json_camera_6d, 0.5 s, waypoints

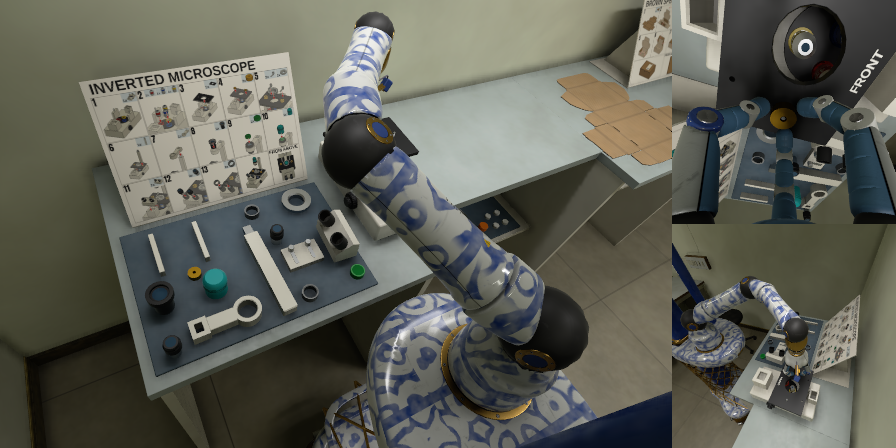R 32 -188 925, -14 61 78, 29 78 -56, 30, tips 0 -24 147, 20 11 146, -20 12 146. Base. Camera 754, 14 -61 -78
{"arm": {"position": [0.032, -0.188, 0.925], "rotation": [0.947, -0.146, 0.285, 0.287, 0.779, -0.557], "gripper": 0.030, "thumb": [0.000, -0.024, 0.147], "index": [0.020, 0.011, 0.146], "middle": [-0.020, 0.012, 0.146]}, "base": [0.000, 0.000, 0.000]}

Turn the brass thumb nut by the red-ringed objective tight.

{"arm": {"position": [0.033, -0.190, 0.923], "rotation": [0.505, -0.634, 0.585, 0.851, 0.479, -0.215], "gripper": 0.033, "thumb": [0.000, -0.024, 0.146], "index": [0.021, 0.012, 0.146], "middle": [-0.021, 0.012, 0.146]}, "base": [0.000, 0.000, 0.000]}
